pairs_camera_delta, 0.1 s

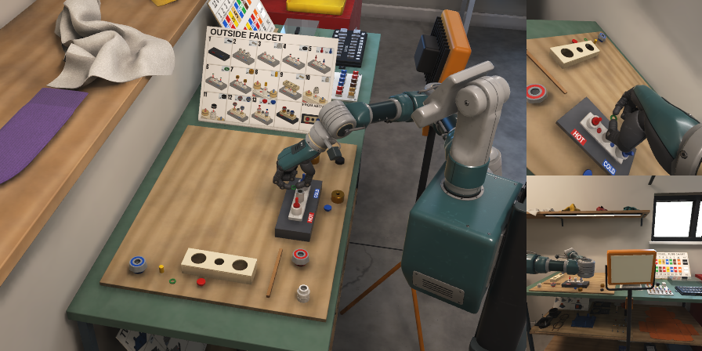R 75 34 1668, 1 79 61, -100 4 -3, 2, tips 17 33 106, 18 57 108, 7 43 72, -10 40 64, -22 39 58. Base. Camera 1152, 0 -80 -60

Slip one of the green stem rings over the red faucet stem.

position x=+8 y=+14 z=-7 rotation rx=-0.3 ry=+0.1 rz=-0.2 grip=-1 thumb thumb_x=+0 thumb_y=+0 thumb_z=+0 index index_x=+0 index_y=-1 index_z=-1 middle middle_x=+0 middle_y=+0 middle_z=+0 ring ring_x=+0 ring_y=+0 ring_z=+0 little little_x=+1 little_y=+0 little_z=+1 | base forward=+0 left=+0 turn_left=+0.0
